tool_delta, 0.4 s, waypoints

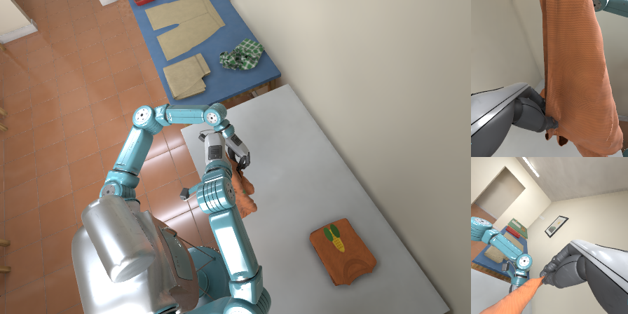R -134 687 392, -2 87 50, -3 -50 87, 0, tips 12 44 124, 21 47 124, 5 52 126. L -110 964 454, -13 91 -39, -88 8 46, 0, tips 13 -41 125, 22 -50 125, 3 -52 126. Base. Camera 2118, -11 88 46, 99 12 0

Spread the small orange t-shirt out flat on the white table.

R493490496500497506501t509537478i496477487m500485492 L487498482506499495500t508459477i496526485m502514492
